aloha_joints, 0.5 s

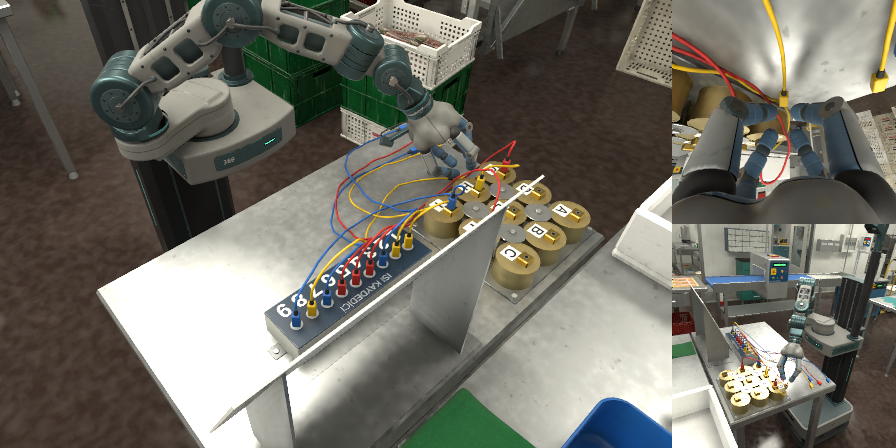R joints 72 -121 48 71 1 24 -44, 539 324 52, 41 44 -80, -13 89 43, 31, tips 0 -25 157, 25 0 158, 0 25 158, -25 0 157. Torso joints 561. Base. Camera 1009 -427 717, -53 46 -71, 66 75 -1
[1.251, -2.105, 0.841, 1.244, 0.018, 0.412, -0.767, 0.19, 0.000, -0.025, 0.157, 0.025, 0.000, 0.158, 0.000, 0.025, 0.158, -0.025, 0.000, 0.157, 0.561, 0.000, 0.000, 0.000]

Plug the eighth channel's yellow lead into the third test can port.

[1.201, -2.076, 0.876, 1.282, 0.046, 0.342, -0.749, 0.19, 0.000, -0.024, 0.157, 0.025, 0.000, 0.158, 0.000, 0.025, 0.158, -0.025, 0.000, 0.158, 0.561, 0.000, 0.000, 0.000]
